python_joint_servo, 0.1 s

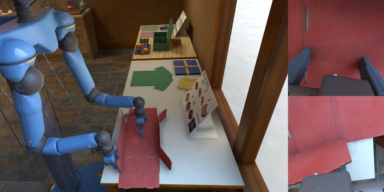R joints -7 -20 117 -1 -87 6, 346 -187 32, 17 0 -98, 1 -100 0, 0. L joints -14 6 89 0 -95 15, 462 121 15, 0 0 -100, 1 -100 0, 94. Torso joints 718. Base. Camera 593 -882 974, -8 82 -56, 100 5 -6
right.servo_j([-0.121, -0.351, 2.044, -0.018, -1.520, 0.108])
right.gripper.move(0.000)
left.servo_j([-0.243, 0.105, 1.557, -0.002, -1.660, 0.254])
left.gripper.move(0.094)
torso.move(0.718)
base.move(0.000, 0.000, 0.000)

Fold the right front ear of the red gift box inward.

right.servo_j([-0.118, -0.295, 2.005, -0.016, -1.549, 0.105])
left.servo_j([-0.251, 0.107, 1.528, -0.008, -1.639, 0.255])
